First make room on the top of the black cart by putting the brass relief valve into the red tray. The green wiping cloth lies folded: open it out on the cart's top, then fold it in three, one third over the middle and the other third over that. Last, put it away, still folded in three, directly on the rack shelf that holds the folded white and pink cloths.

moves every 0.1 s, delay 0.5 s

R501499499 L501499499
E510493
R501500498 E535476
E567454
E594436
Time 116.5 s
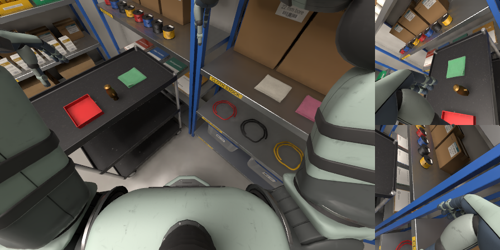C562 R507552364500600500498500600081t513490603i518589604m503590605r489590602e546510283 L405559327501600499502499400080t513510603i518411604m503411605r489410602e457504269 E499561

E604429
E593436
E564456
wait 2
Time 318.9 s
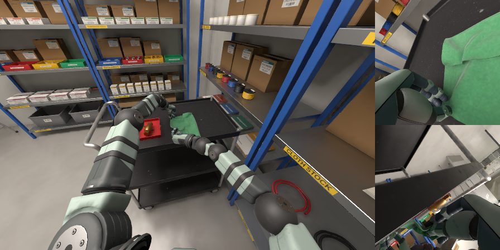C540 R485613377482512598405524479000t511538605i519542605m501541606r489539602e554594277 L471624425500600500449500414004t512469605i518454606m503452606r489453602e450563333 E532539

L499503498t501488496i499505498m501504498
Lt502479492i498511495m501507496
Lt503475490i498514494m501508496
L500502497
Lt504479491
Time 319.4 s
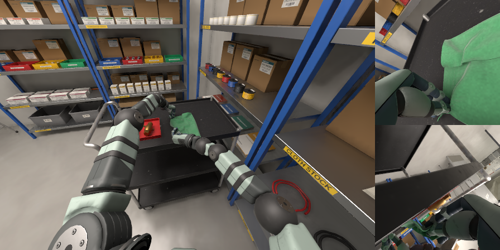C540 R485613377482512598405524479000t511538605i519542605m501541606r489539602e554594277 L471624425500600500449500414000t512466606i518458605m503458606r489460603e450563333 E532539

Lt504480491m500507497
hold
hold
Lt504481491i497513494
hold
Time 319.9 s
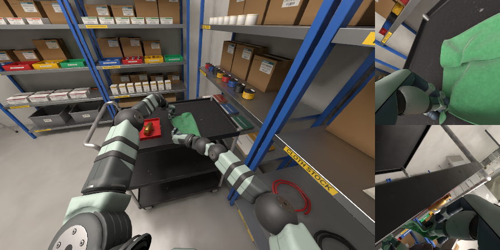C540 R485613377482512598405524479000t511538605i519542605m501541606r489539602e554594276 L471624425500600500449500414000t511459604i519459605m504460605r489462602e450563333 E532539

hold
hold
hold
hold
hold
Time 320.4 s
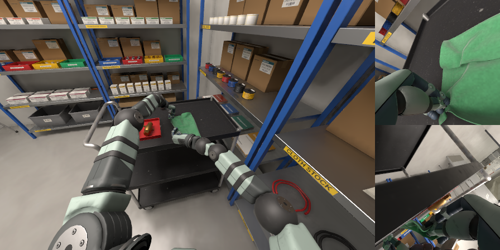C540 R485613377482512598405524479000t511538605i519542605m501541606r489539602e554594276 L471625425500600500449500414000t511457603i518459605m502462604r489462602e450563333 E532539

R502499498499500502500 L502494497501504503500
R503498498499501504500 L505487497502508506500
R506497498499501505500 L509481498503511507500
R507496497499501506500 L512479497504512508500
R507496497499501507500 L513482498505513509500
R507497498499501507500 L514486498505513509500
R507497499499501506500 L513490499505512508500t502507501i500499500m501496501r500496500
R507497499499501506500 L513491499506512508500
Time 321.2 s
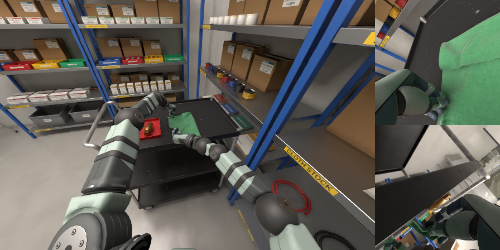C540 R486613376482512598404520480000t511538605i519542605m501541606r489539602e556595276 L472622424494600502443498418000t511456603i518459605m502462604r489462602e452561332 E532539

R508497499499500507500 L515492498506513508500
R509497499499500507500 L515491498506513508500t501503501i500501500m500498501r500498500
R508498499499501506500 L514493498505511507500t500503500i501501500m500498501
R506498499499501505500 L511494499505509506500
L507496498503506503500t499505500i501500500
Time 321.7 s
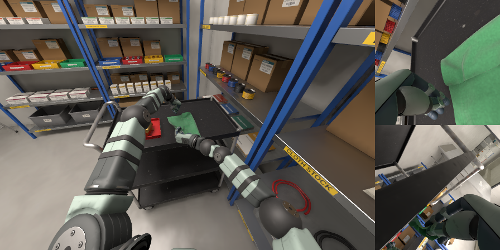C540 R489612376482512598402508481000t511538605i519542605m501541606r489539602e558598274 L478614426481597513426494433000t511457603i518458605m503461605r489461602e458559332 E532539

L502498497501502501500
Lt498504500m499498501
Lt498503500
Li501499500
Lt498503500
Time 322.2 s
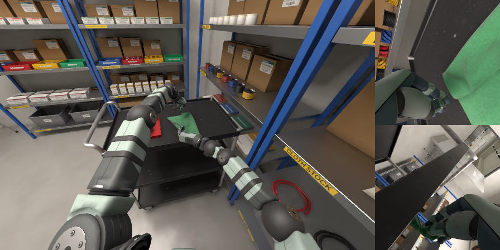C540 R493611377482513598402497482000t511538605i519542605m501541606r489539602e560600273 L485610427473592527415490449000t512458602i519458605m503461604r489458602e462559332 E532539

Li501498501
L500499496t497503500
hold
Lt497503500i501497501
hold
Li501497501
L499499497500498499500t496505501i501497501m499495502r500499500
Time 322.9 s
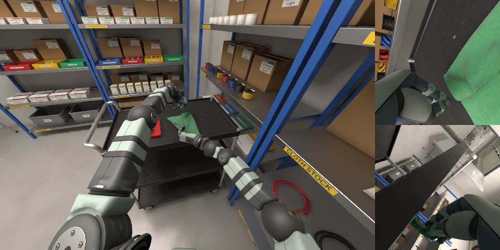C540 R493611377482512598402497482000t511538605i519542605m501541606r489539602e560600273 L485611427473592527414490450000t512459600i520460605m503462604r489458602e462558331 E532539

R499499498500500499500 L497499497499495498500t496513502i502491502m499489503r500492501
R498499498501500498500 L494498497498491497500t496522502i501484503m498482503r500488500
R496500498501500497500 L492499497498486496500t497522501i500483502m500482502r500485500
R496500498501499497500 L491499496498484495500t500513501i499486501m501488500
R496500498501499497500 L491499496497483494500t501505501i499494499m501495499r500493500
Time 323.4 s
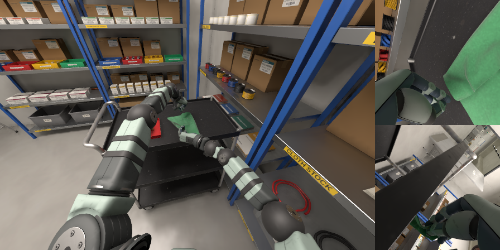C540 R493611377482512598402497482000t511538605i519542605m501541606r489539602e560600273 L485611427473592527414490449000t512460600i521457606m503462604r489458602e462558331 E532539

R496501498501500497500 L490499497497483494500t502501501i498497498
R495501499501500497500 L491500497497483494500t502499501i498498498m501500499
R496500499501499496500 L491500497497483494500
R496500498500499496500 L491500496498483494500i499499499
R496500498500500496500 L491501496498483495500t501499501i499500499
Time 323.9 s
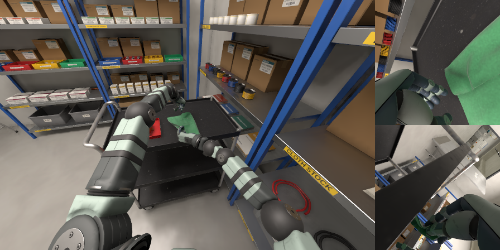C540 R491611377482512598402502482000t511538605i519542605m501541606r489539602e559599274 L481611426475595518427493432029t509483602i521441609m502441607r489442602e461555331 E532539

R496500498501500497500 L491501496499482495500i499501499
R496500498501500497500 L491502496500482495500t501499501
R496500499501499497500 L491502496500482495500t502499501
R496500498501499496500 L491503496500483495500
R496500498501500496500 L492503496501483496500
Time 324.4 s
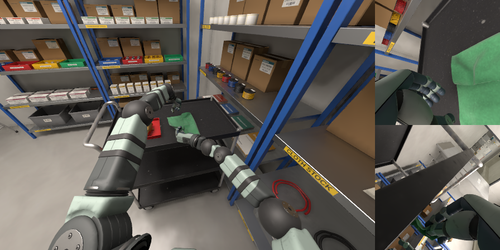C540 R489612377482513598402508481000t511538605i519542605m501541606r489539602e557597275 L476612425482598506452496412030t511482603i519439607m503441606r489439602e459553330 E532539

R496499498501500496500t504523490 L492504495502482496500
R496499498501499496500 L493504495502482496500
R497500498501499496500 L492504496502482496500
R496500498500500497500 L493505496501483496500
R497500499500500497500 L494504496501485497500
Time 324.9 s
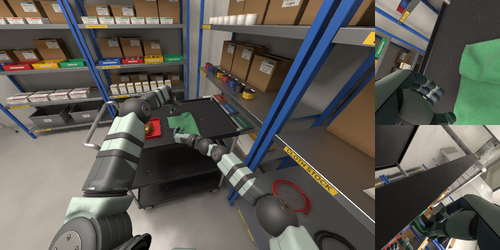C540 R486613377482512598403515480000t511538605i519542605m501541606r489539602e555595276 L472614424490600500483498402028t513481605i518440606m503441606r489439602e458551330 E532539

R497500499 L495503496501488497500
R499499498501500498500 L496501497501492498500
L498500497
R501498498500500500500
hold
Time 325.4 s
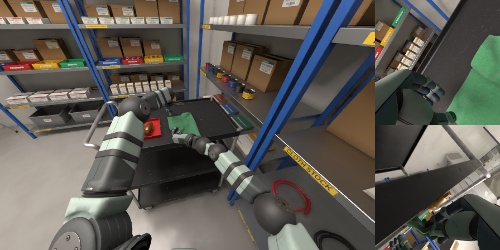C540 R484613377482512598404522480000t511538605i519542605m501541606r489539602e552593276 L468617423498600501515501401028t513481605i518440606m503441606r489439602e459551329 E532539

R500499498
hold
hold
L500499499
hold
